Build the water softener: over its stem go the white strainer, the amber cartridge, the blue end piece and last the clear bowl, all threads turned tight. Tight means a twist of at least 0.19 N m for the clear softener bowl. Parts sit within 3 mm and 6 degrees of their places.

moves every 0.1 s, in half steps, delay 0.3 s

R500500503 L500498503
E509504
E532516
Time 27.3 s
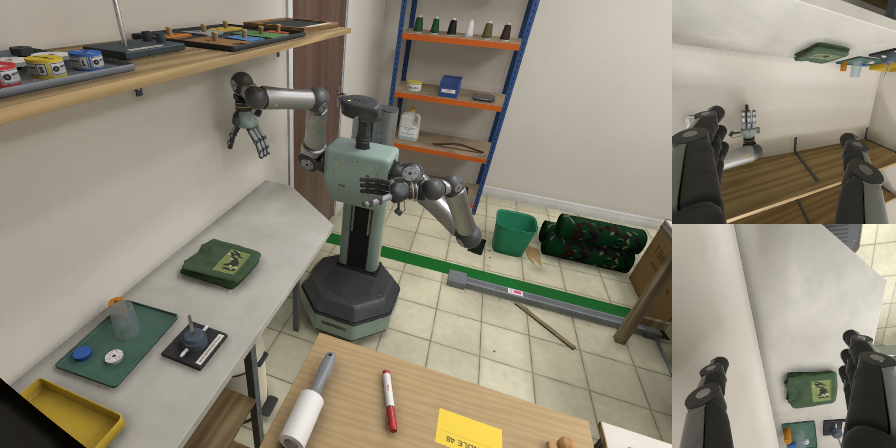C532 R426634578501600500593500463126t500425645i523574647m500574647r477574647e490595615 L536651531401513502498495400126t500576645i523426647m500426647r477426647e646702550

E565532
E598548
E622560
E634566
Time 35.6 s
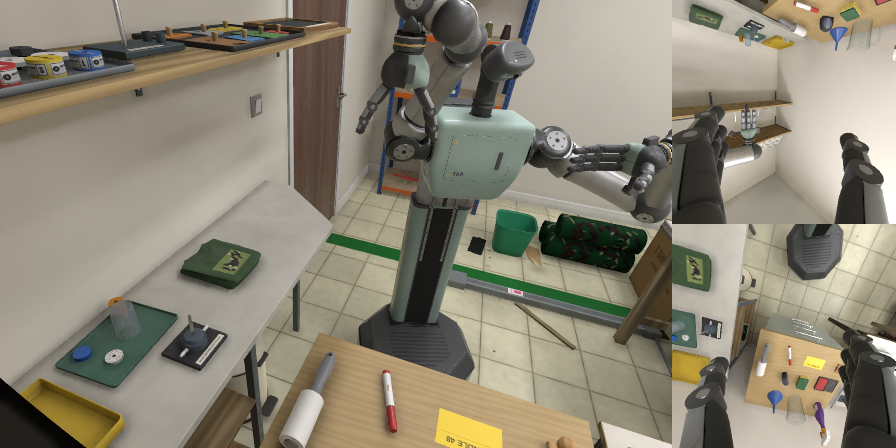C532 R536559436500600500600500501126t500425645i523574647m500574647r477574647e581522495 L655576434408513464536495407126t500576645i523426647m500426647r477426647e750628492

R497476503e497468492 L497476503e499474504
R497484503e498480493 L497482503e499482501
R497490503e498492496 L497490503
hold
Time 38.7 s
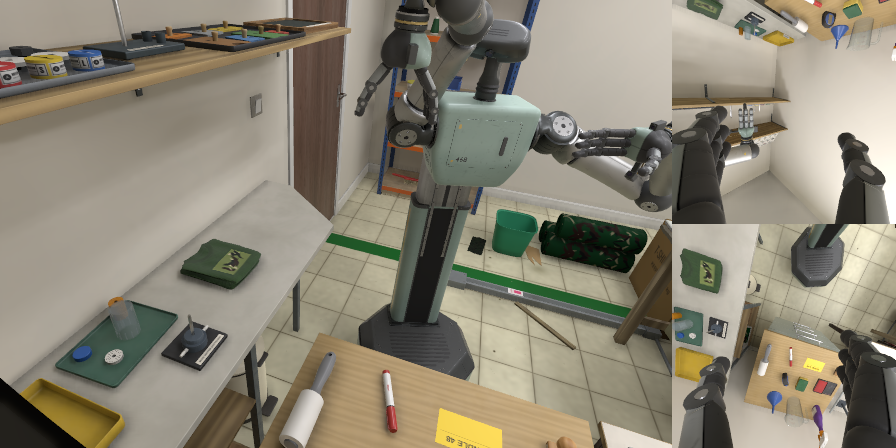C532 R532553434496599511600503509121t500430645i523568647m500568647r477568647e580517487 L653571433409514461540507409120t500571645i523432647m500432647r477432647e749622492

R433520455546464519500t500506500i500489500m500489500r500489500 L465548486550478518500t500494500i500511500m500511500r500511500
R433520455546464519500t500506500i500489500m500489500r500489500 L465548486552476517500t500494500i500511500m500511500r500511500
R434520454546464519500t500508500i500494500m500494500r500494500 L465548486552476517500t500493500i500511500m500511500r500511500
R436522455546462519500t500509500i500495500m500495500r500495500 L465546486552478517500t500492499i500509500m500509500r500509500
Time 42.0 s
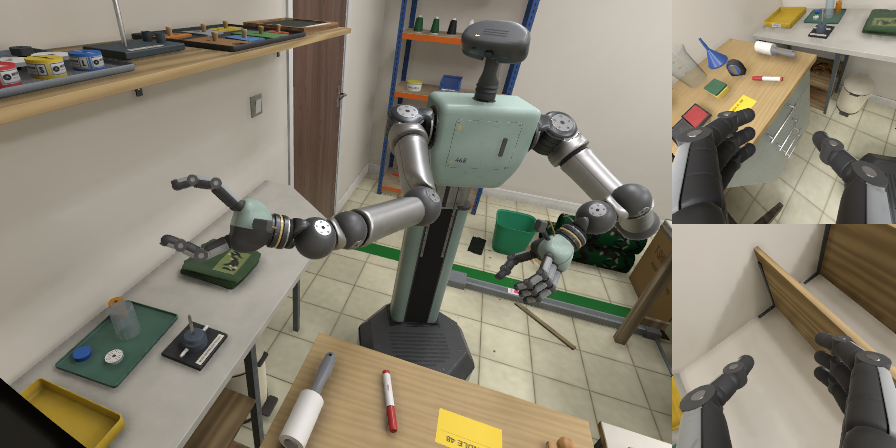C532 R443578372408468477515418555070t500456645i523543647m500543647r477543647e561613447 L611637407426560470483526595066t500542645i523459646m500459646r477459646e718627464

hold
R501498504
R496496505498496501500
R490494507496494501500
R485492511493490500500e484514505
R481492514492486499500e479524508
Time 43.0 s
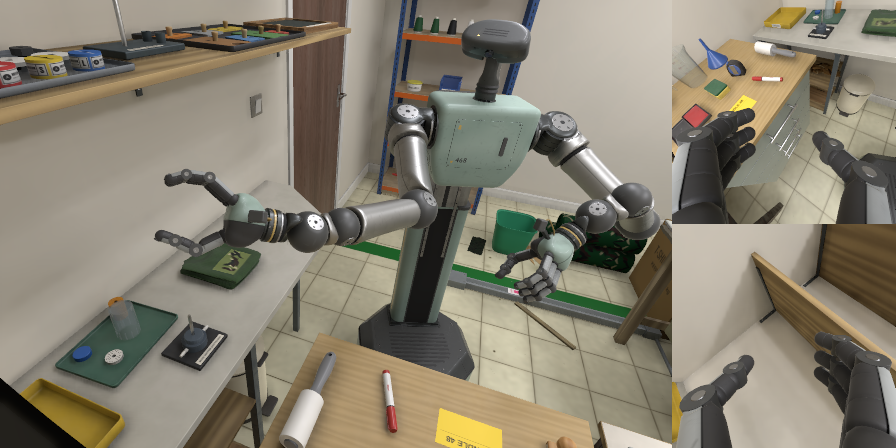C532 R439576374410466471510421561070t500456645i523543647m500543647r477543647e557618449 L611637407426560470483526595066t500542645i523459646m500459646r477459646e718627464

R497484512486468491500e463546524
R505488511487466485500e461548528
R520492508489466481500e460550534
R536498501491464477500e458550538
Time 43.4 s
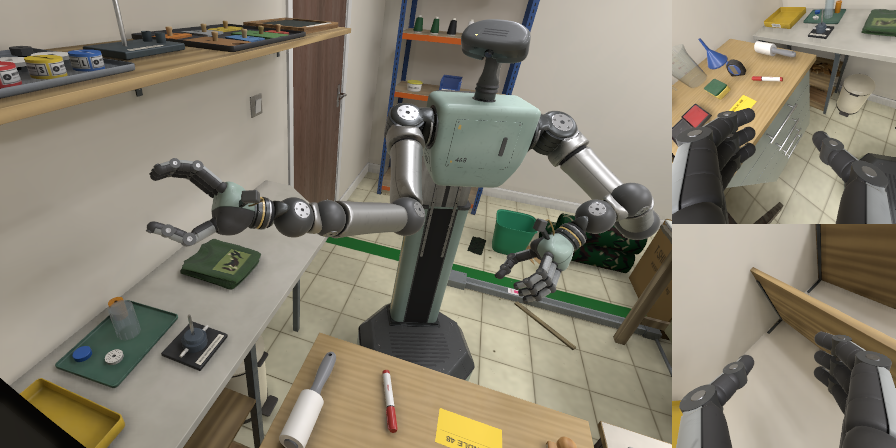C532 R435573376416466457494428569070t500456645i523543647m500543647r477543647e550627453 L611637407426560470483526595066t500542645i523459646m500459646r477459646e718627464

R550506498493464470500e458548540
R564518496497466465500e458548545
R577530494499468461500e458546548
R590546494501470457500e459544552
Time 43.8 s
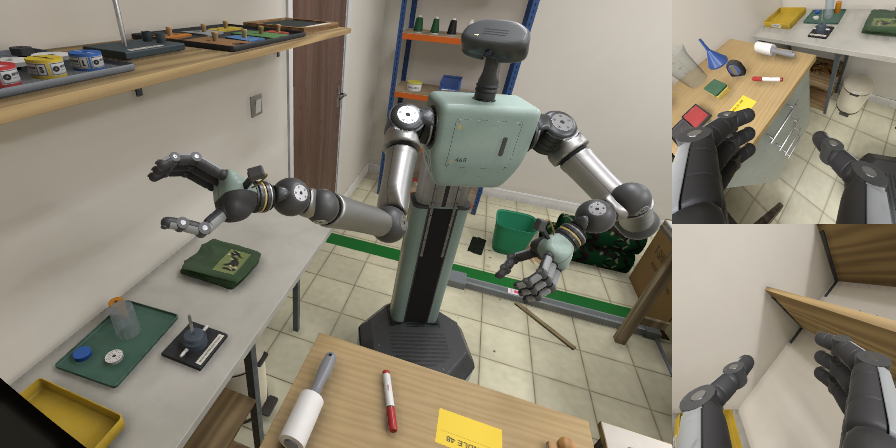C532 R441573376426474438464437569070t500456645i523543647m500543647r477543647e542638461 L611637407426560470483526595066t500542645i523459646m500459646r477459646e718627464

R600560499506476454500e458540555
R606572503510480453500e461534555
R609586510512484452500e463530554
R608594520515490452500e466526552
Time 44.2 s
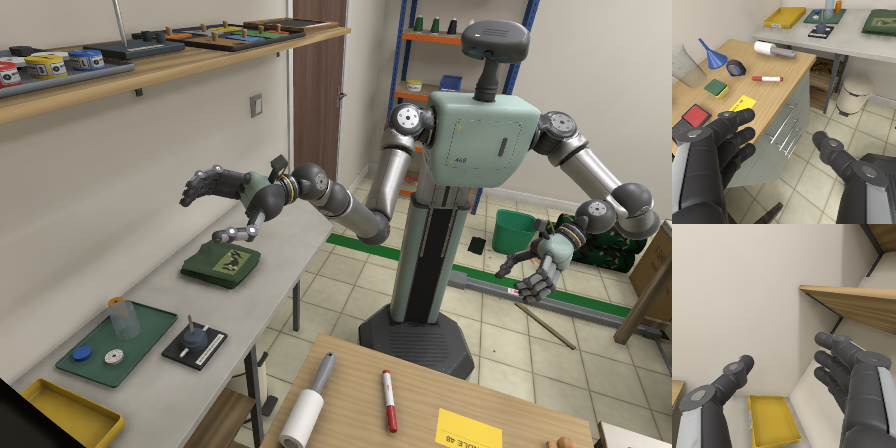C532 R459582374437495422433453557070t500456645i523543647m500543647r477543647e533648473 L611637407426560470483526595066t500542645i523459646m500459646r477459646e718627464

R605600530519496454500e469520549
R599600537521500458500e473516544
R590598543521504460500e478514541
R581592547521506465500e480510537
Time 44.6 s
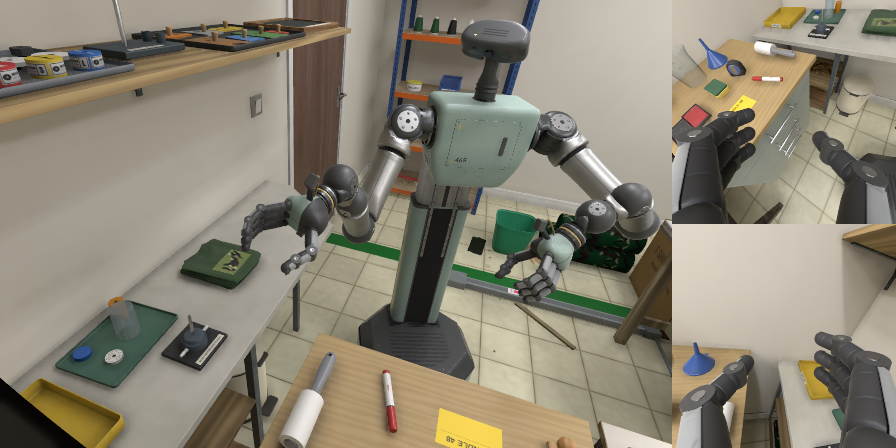C532 R483602376449524418415475546070t500456645i523543647m500543647r477543647e525655485 L611637407426560470483526595066t500542645i523459646m500459646r477459646e718627464

R571580550521508470500
R558570549517508475500
R547556545515508479500
R536542536514506485500e497506512
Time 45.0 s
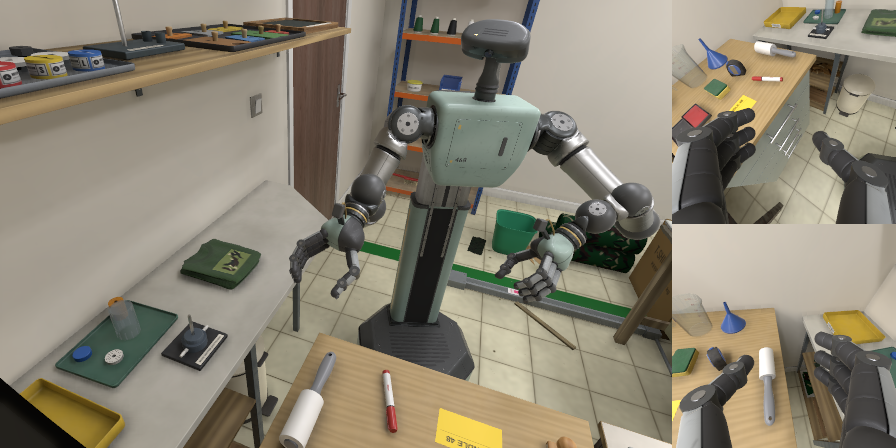C532 R502625386457550425412493546070t500456645i523543647m500543647r477543647e518657495 L611637407426560470483526595066t500542645i523459646m500459646r477459646e718627464

R524528527510504490500e502506506
R513516515e502504503
R505502506502502499500e503500498
Re504500495
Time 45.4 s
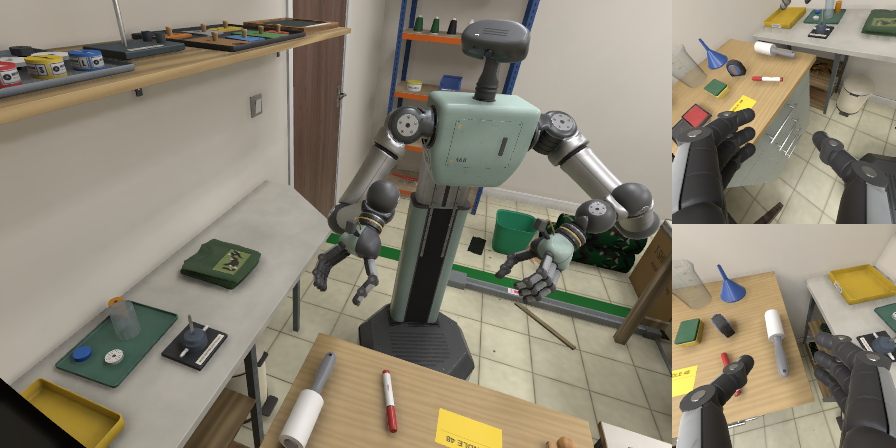C532 R512637395460563433414499551070t500456645i523543647m500543647r477543647e516658500 L611637407426560470483526595066t500542645i523459646m500459646r477459646e718627464

hold
hold
hold
hold
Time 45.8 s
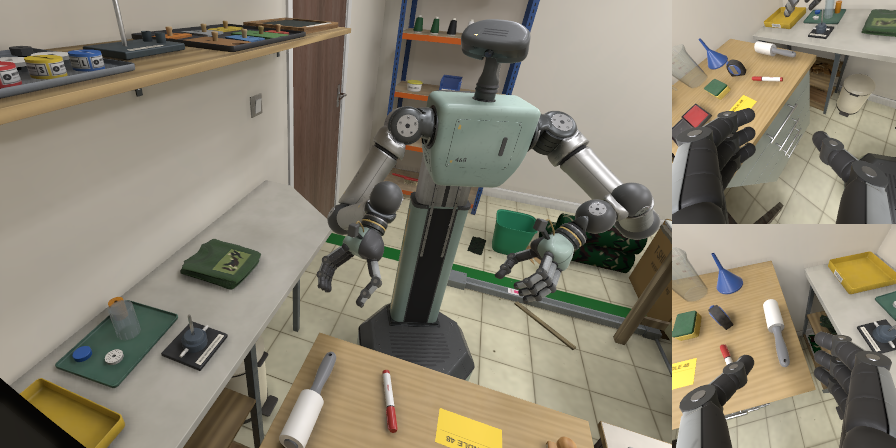C532 R513638396460564435414500552070t500456645i523543647m500543647r477543647e516658500 L611637407426560470483526595066t500542645i523459646m500459646r477459646e718627464

R501498502
R503498500
hold
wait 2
B502499497
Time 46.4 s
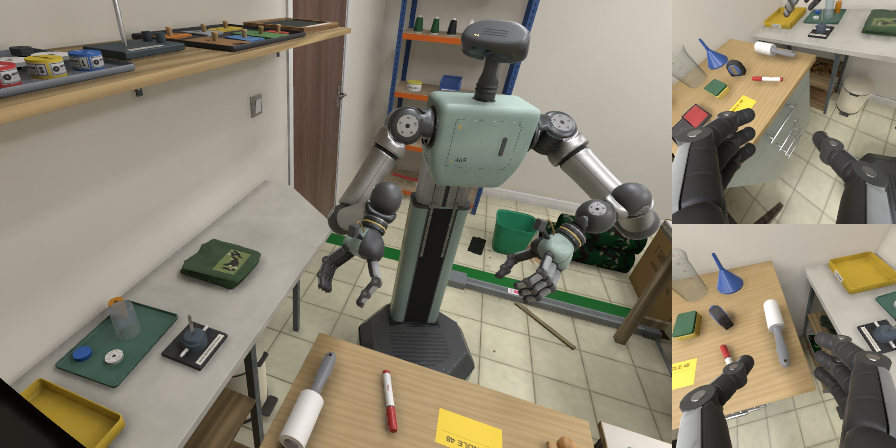C532 R513638395460564435414500552070t500456645i523543647m500543647r477543647e516658500 L611637407426560470483526595066t500542645i523459646m500459646r477459646e718627464

B508495490
B517491480
B525486470
B533482460
B539478453
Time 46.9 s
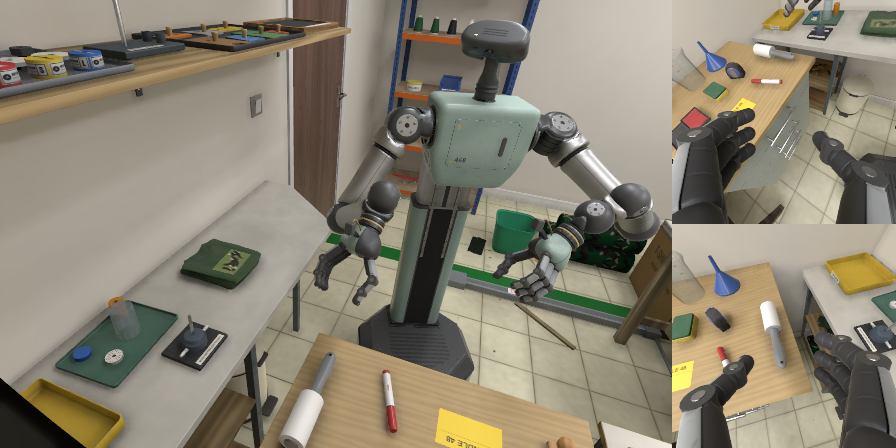C532 R507638396458564436416500554070t500456645i523543647m500543647r477543647e513658499 L605636404425560472486526595066t500542645i523459646m500459646r477459646e714627457

B544475446
B548472441
B551470437
B552469435
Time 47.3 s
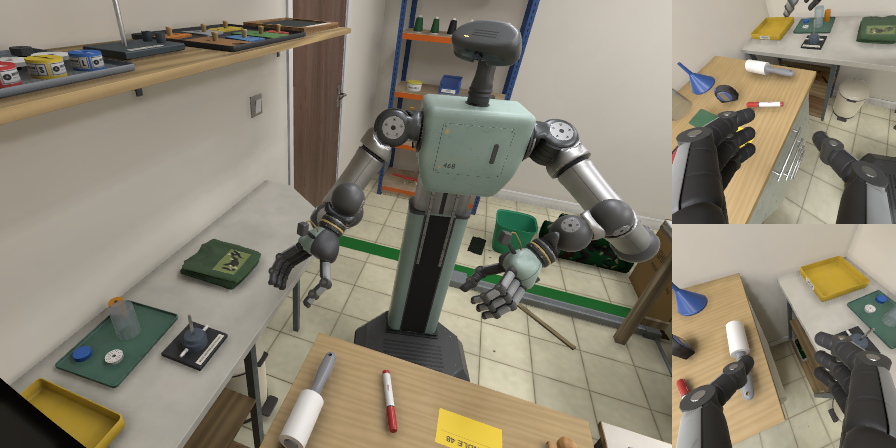C532 R477638396450564442424500565070t500456645i523543647m500543647r477543647e498658498 L575637390422560483499526597066t500542645i523459646m500459646r477459646e690627429

B552469435
B552469436
B549471439
B545474444
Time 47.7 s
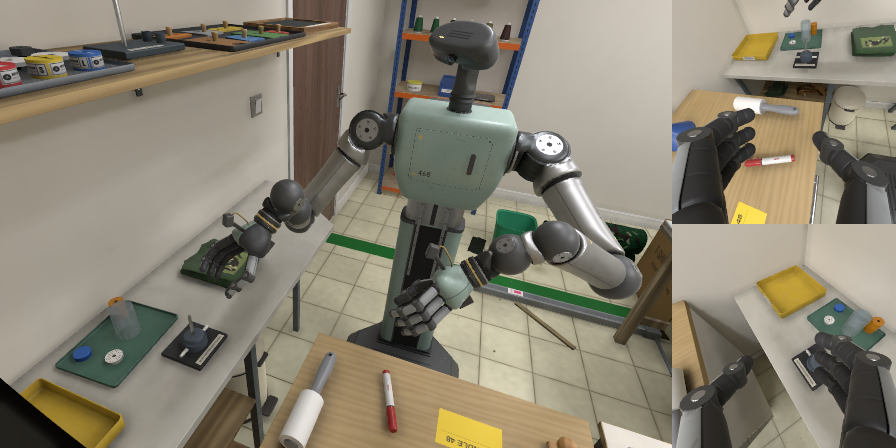C532 R435639404440564453438500579070t500456645i523543647m500543647r477543647e476658501 L531637380420560499518526595066t500542645i523459646m500459646r477459646e651627395

B540477450
B535480457
B528484465
B521489474
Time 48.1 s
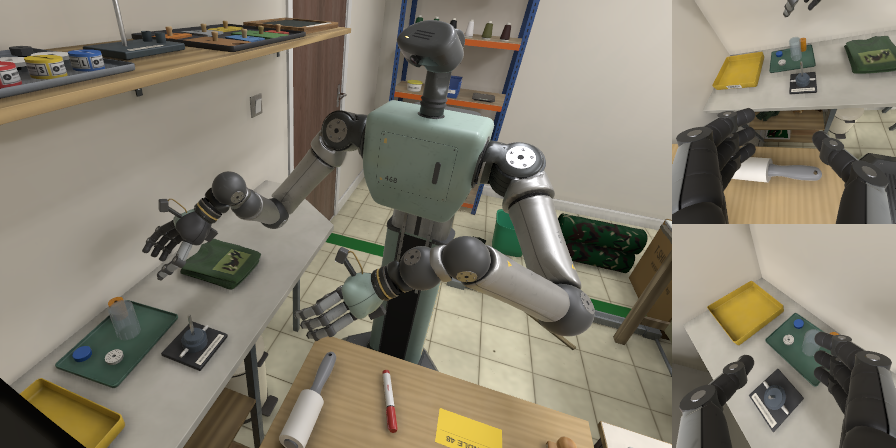C532 R400639419433565464453500588070t500456645i523543647m500543647r477543647e457658507 L490637378421560512534526590066t500542645i523459646m500459646r477459646e612627372

B512494485
B505497494
hold
hold
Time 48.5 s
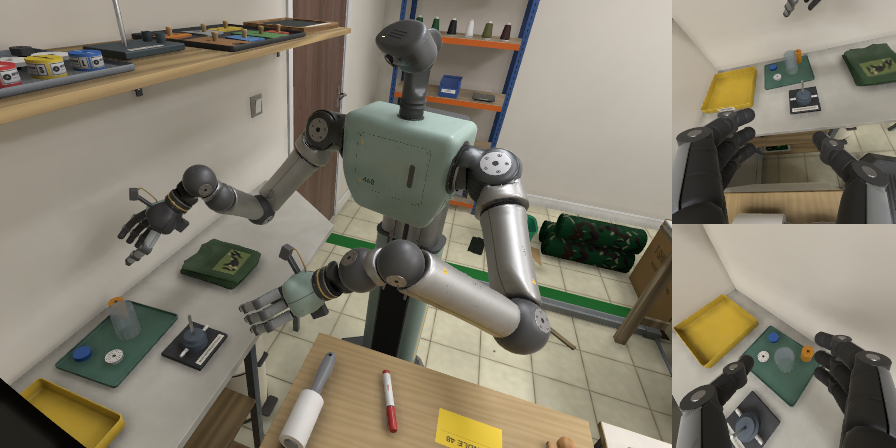C532 R385639428430565470460500592070t500456645i523543647m500543647r477543647e449658511 L470637380423561519542526587066t500542645i523459646m500459646r477459646e592627363

hold
hold
R493516496 L490514505504496499500
R490532492 L482528511507492498500
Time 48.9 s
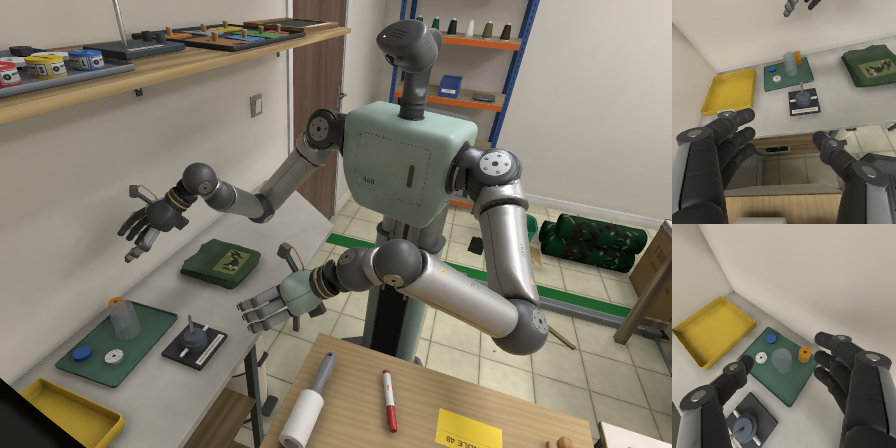C532 R385638428430564470461500592070t500456645i523543647m500543647r477543647e449658511 L471637380422560519542526587066t500542645i523459646m500459646r477459646e591627363

R484550486 L476538515511486497500
R478564482 L472542516516480497500
R473574480 L469546517518476497500
R473576479 L469546517518476497500
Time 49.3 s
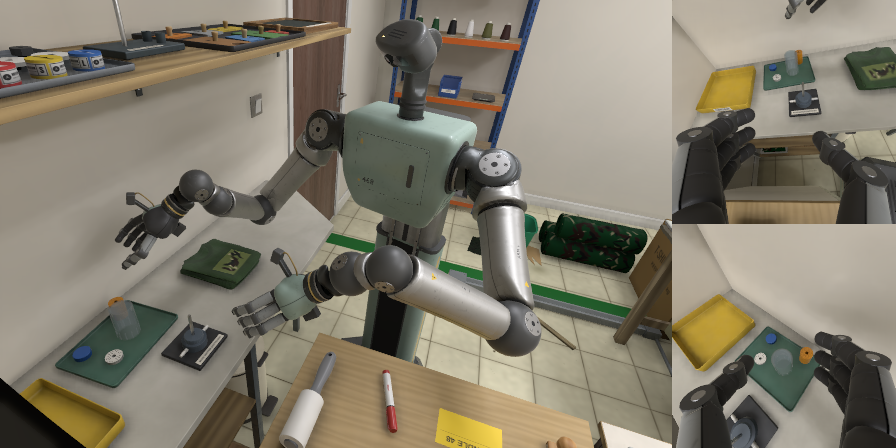C532 R382645426430565470461500592070t500456645i523543647m500543647r477543647e451660511 L467642382422560518537521591066t500542645i523459646m500459646r477459646e589630365

R475570479500502500500 L469546517518478497500
R478560482 L472542516516480497500
R485546489 L477536513511486497500
R492530493 L484524510506492500500
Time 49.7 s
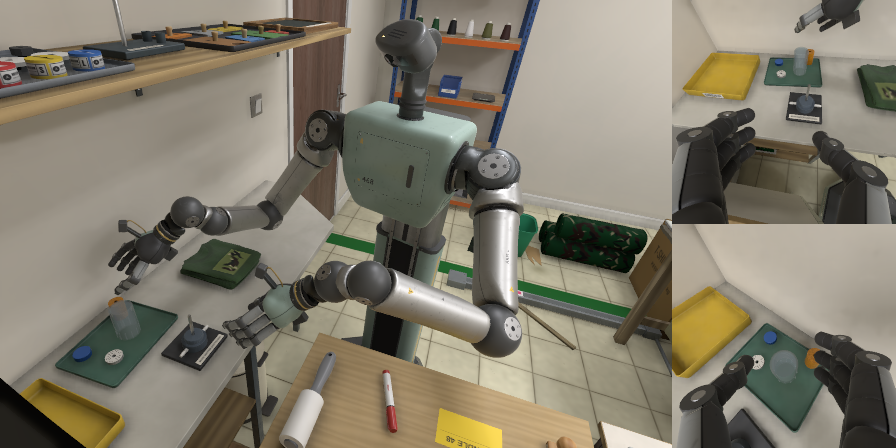C532 R376662421430565471461500592070t500456645i523543647m500543647r477543647e456663508 L460653385421560513521507598066t500542645i523459646m500459646r477459646e584638371

R497512497 L494512504504496501500
L501502503502498501500
hold
hold
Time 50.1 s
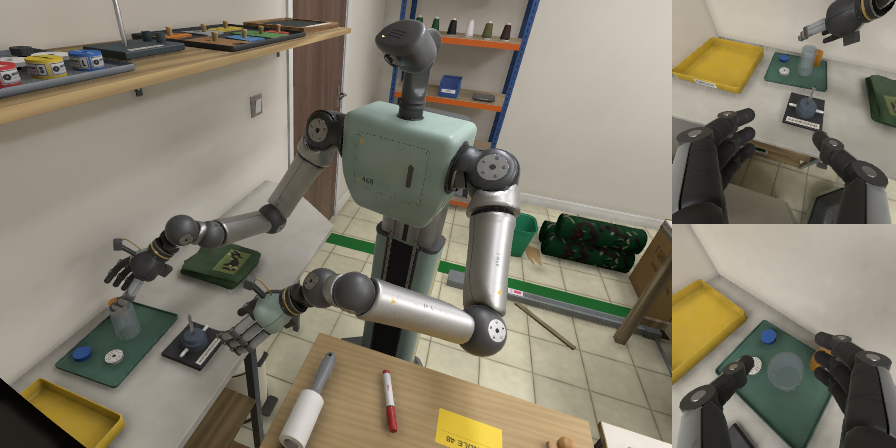C532 R373669419430565471462500592070t500456645i523543647m500543647r477543647e459665506 L455659387421560511513500599066t500542645i523459646m500459646r477459646e582642374

hold
R502498501
hold
hold
L504498499
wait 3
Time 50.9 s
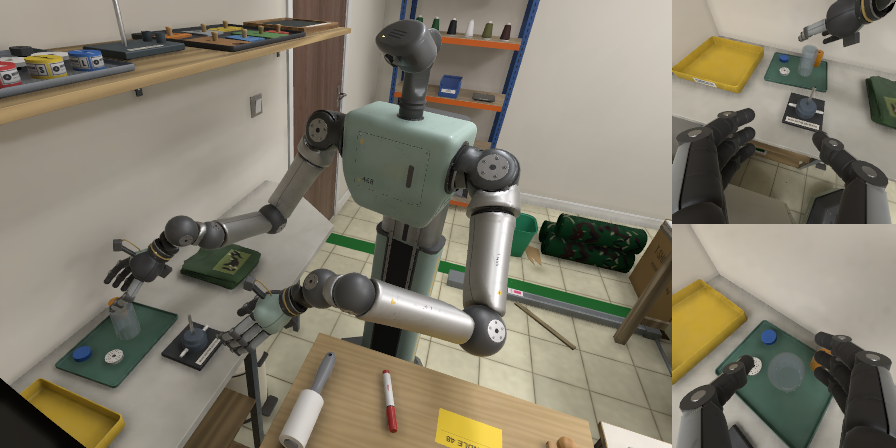C532 R373669419430565471462500592070t500456645i523543647m500543647r477543647e459665506 L455659387421560511513500599066t500542645i523459646m500459646r477459646e582642374

R504514501
R505530504499500502500
R505542504e513508513
R506548502e513508511
R504548501e515508505
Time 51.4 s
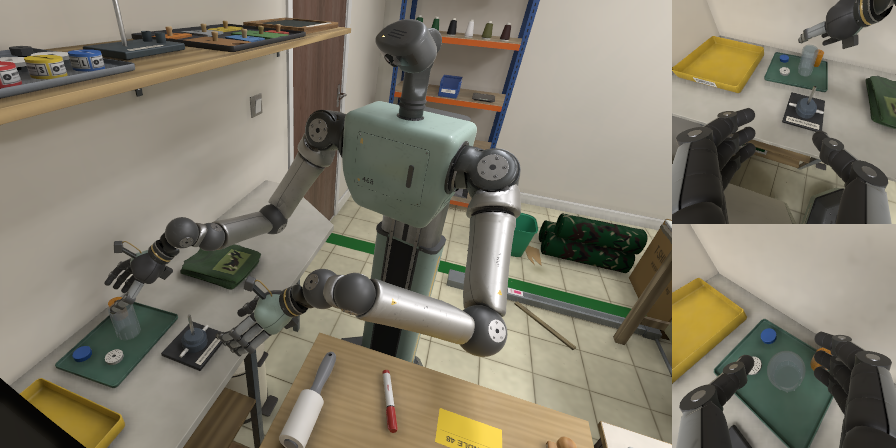C532 R373673419429564471462500592070t500456645i523543647m500543647r477543647e460666507 L456659387421560511513500599066t500542645i523459646m500459646r477459646e582642374

R504546501e516508501
R504532501e511506499 L502498501
R504522501e507504498
R502510501e503502497
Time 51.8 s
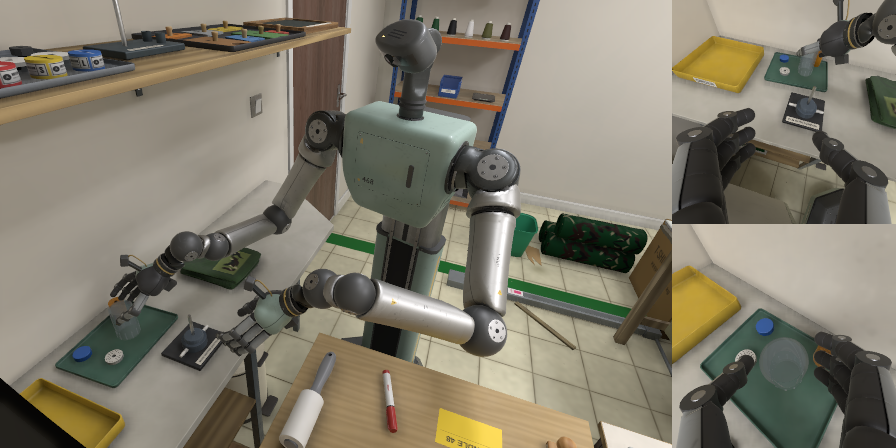C532 R373683419429564471462500592070t500456645i523543647m500543647r477543647e463667509 L456659387421560511513500599066t500542645i523459646m500459646r477459646e582642374

Re501500496
hold
hold
Rt500502500i500499500m500499500r500499500
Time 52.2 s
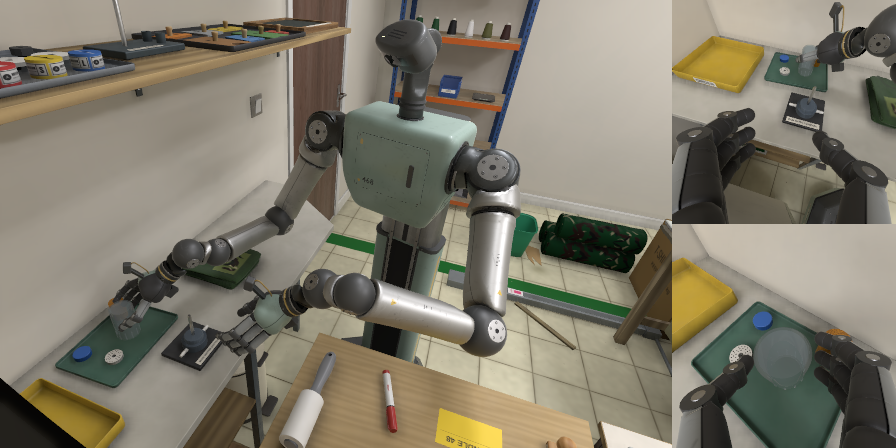C532 R373687419429564471462500592070t500456645i523543647m500543647r477543647e464668509 L455659387421560511513500599066t500542645i523459646m500459646r477459646e582642374

Rt500505500i500495500m500495500r500495500
R502498501498500499500t500509500i500492500m500492500r500492500
Rt500511500i500489500m500489500r500489500
Rt500504500i500498500m500498500r500498500
Rt500512498i500494499m500494499r500494499
Rt500520495i500490498m500489498r500490498
Rt500526492i500487497m500485497r500487497
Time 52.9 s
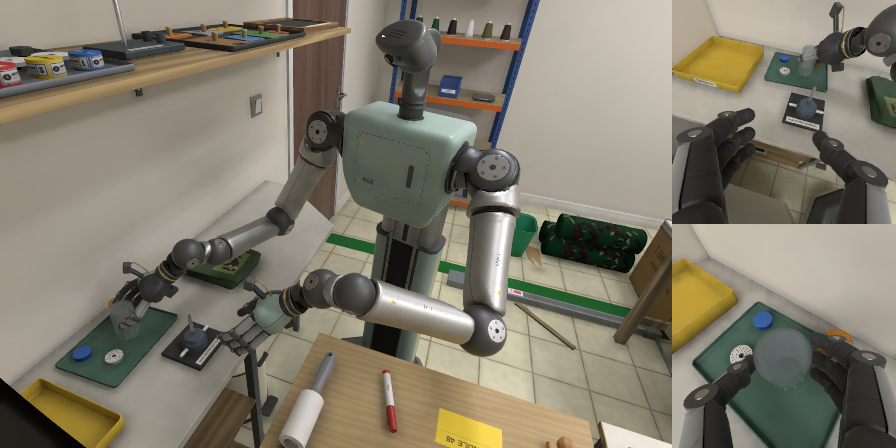C532 R373687419429564470462501592054t500464645i523535647m500535647r477535647e465668509 L456659387421560511513500599066t500542645i523459646m500459646r477459646e582642374

Rt500523493m500484497
Rt500525492i500487497m500481496r500486497
hold
R502496501t500524493i500488498
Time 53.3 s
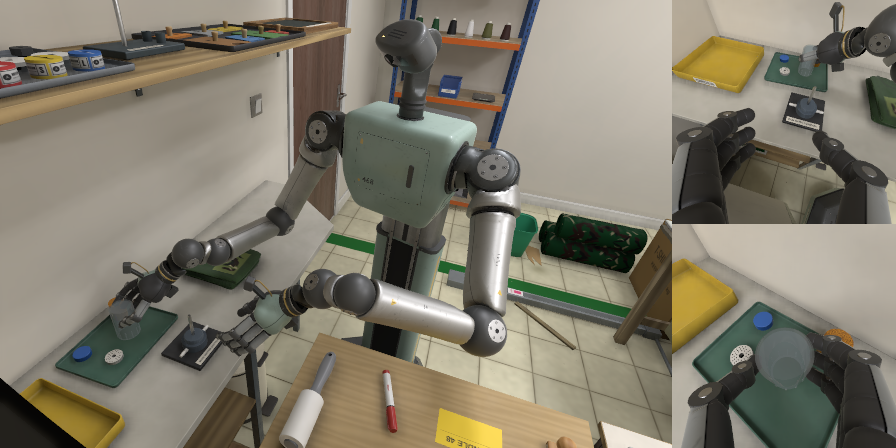C532 R373687419429564470462501592050t500467644i523532646m500535647r477532646e465668509 L456659387421560511513500599066t500542645i523459646m500459646r477459646e582642374

R502492501r500487497
R504488501
R514478509t500523494i500489498m500482497r500488498
R526468517
R542462533t500522494m500483497
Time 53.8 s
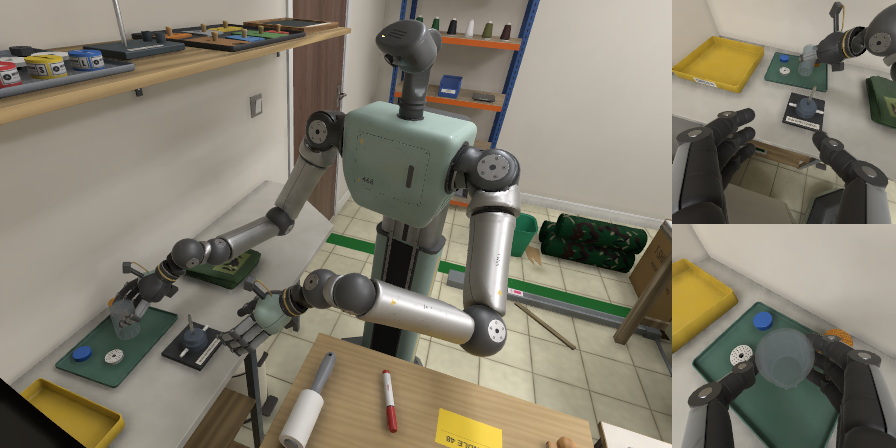C532 R373686419429564470462501592050t500467644i523531646m500535647r477532646e465668509 L455659387421560511513500599066t500542645i523459646m500459646r477459646e582642374

R554464547i500490498r500489498
R562472561t500522494m500484497
R566480568e496482589
R565490570e491474596
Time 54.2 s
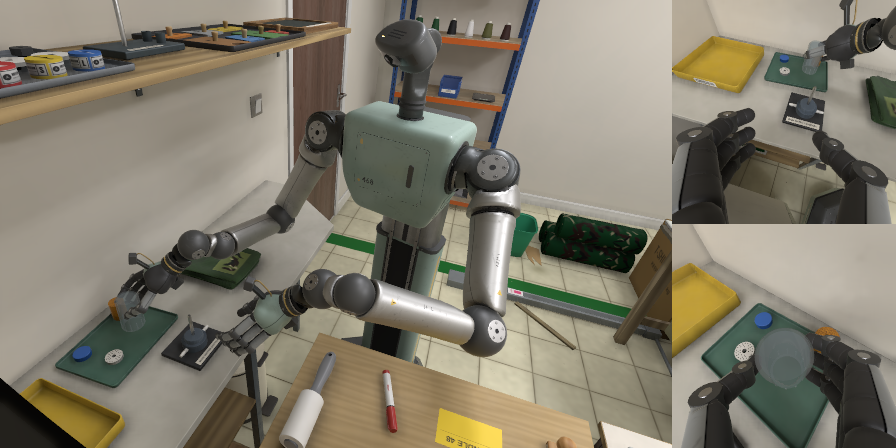C532 R380680425429564470462501592050t500467644i523531646m500535647r477531646e466668517 L455659387421560511513500599066t500542645i523459646m500459646r477459646e582642374

R563502569e495470591
R559518564502500501500e502468583
R549532554t500521494i500491498r500490498e505470569
R533538534e510484541
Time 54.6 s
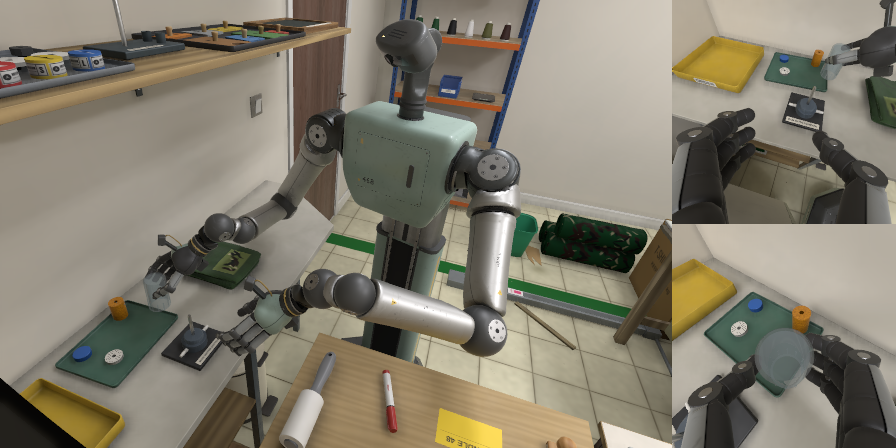C532 R396677441429564470461501592050t500467644i523531646m500535647r477531646e466664538 L456659387421560511513500599066t500542645i523459646m500459646r477459646e582642374

R518536516
R506528506
R503518503
R504508501
